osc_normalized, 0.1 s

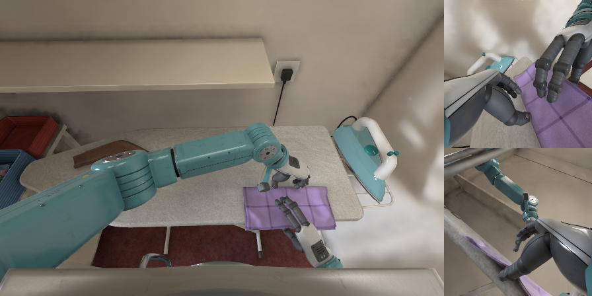R 272 -169 921, 77 40 -49, 44 23 87, 84, tips 15 -3 125, 21 96 125, 4 96 125. L 357 -192 936, 0 0 -100, -5 100 0, 47, tips 15 -16 124, 21 -77 125, 4 -78 125. Base. Head 0 54. Camera 105 0 1478, 58 0 -81, 0 -100 0

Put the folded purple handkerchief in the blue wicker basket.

[-0.003, -0.003, -0.002, 0.000, 0.000, 0.000, -0.60, 0.001, 0.012, 0.001, 0.000, -0.018, 0.000, 0.000, -0.015, 0.000, 0.000, 0.000, 0.000, 0.000, 0.000, 0.000, 0.03, 0.000, 0.000, 0.000, 0.000, 0.000, 0.000, 0.000, 0.000, 0.000, 0.000, 0.000, 0.000, 0.000, 0.000]
